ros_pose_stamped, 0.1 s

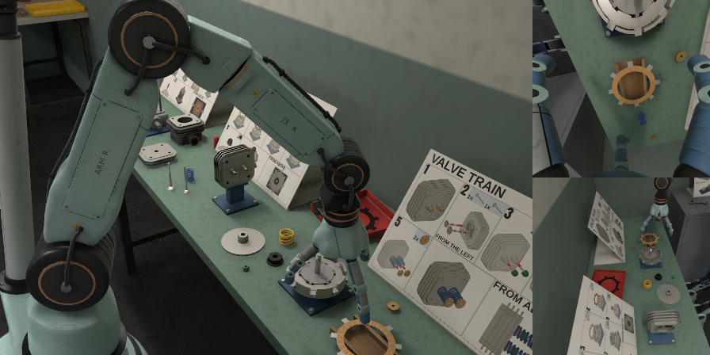R 383 -159 132, 6 -1 -100, 75 -66 5, 142, tips 0 -91 141, 78 45 141, -79 46 141. Base. Camera -111 -691 769, 46 73 -50, 85 -53 1
pose: {position: {x: 0.3827, y: -0.1591, z: 0.1322}, orientation: {x: 0.911, y: 0.412, z: 0.027, w: 0.017}}
gripper: {position: 0.1421}
thumb: {thumb_x: 0.0000, thumb_y: -0.0909, thumb_z: 0.1410}
index: {index_x: 0.0784, index_y: 0.0454, index_z: 0.1413}
middle: {middle_x: -0.0788, middle_y: 0.0456, middle_z: 0.1415}
base: {forward: 0.0000, left: 0.0000, turn_left: 0.000}

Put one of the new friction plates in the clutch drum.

pose: {position: {x: 0.3833, y: -0.1851, z: 0.0927}, orientation: {x: 0.922, y: 0.387, z: 0.003, w: 0.003}}
thumb: {thumb_x: 0.0000, thumb_y: -0.0910, thumb_z: 0.1410}
index: {index_x: 0.0785, index_y: 0.0454, index_z: 0.1412}
middle: {middle_x: -0.0790, middle_y: 0.0458, middle_z: 0.1413}
